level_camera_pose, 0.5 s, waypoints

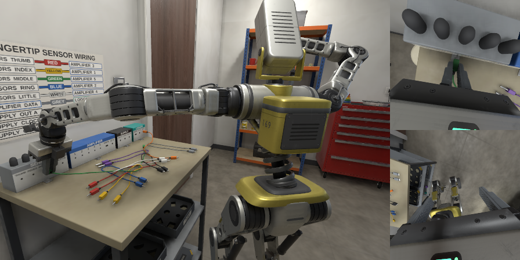R 420 36 987, 0 100 0, 98 0 19, 110. L -500 337 622, -33 93 13, 37 0 93, 12. Base. Camera 388, 1 27 96, 100 -4 0
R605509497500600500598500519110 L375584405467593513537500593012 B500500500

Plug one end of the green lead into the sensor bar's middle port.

L372584407467593513537500593000
